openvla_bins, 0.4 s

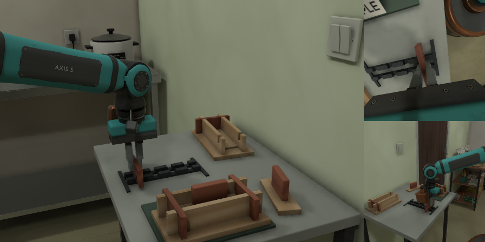R -118 111 961, 2 94 34, -94 14 -32, 10. Camera 473, -3 -94 -34

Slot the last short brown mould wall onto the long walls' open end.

130 113 123 127 125 127 0
